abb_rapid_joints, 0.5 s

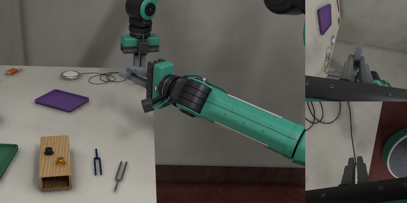R joints 11 126 -58 120 110 -37 117, 275 -615 59, 1 0 -100, -87 49 0, 6. L joints 49 -18 -72 70 -84 17 -143, 459 -453 150, 0 -100 0, -1 0 100, 12. Torso joints 560. Camera 1257 374 584, -66 -63 -41, -70 72 3
T_ROB_R: MoveAbsJ [10.7,125.6,-58.2,120.0,109.7,-37.3,117.3], vmax, fine, tool0;
T_ROB_R: g_MoveTo 5.7;
T_ROB_L: MoveAbsJ [49.1,-17.6,-72.1,69.9,-83.7,16.9,-143.4], vmax, fine, tool0;
T_ROB_L: g_MoveTo 11.6;
Set_torso [560.0];

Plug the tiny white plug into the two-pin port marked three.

T_ROB_R: MoveAbsJ [6.5,122.6,-35.1,116.9,111.8,-53.4,111.5], vmax, fine, tool0;
T_ROB_R: g_MoveTo 0.2;
T_ROB_L: MoveAbsJ [49.1,-17.7,-72.2,69.9,-83.7,16.9,-143.4], vmax, fine, tool0;
T_ROB_L: g_MoveTo 0.3;
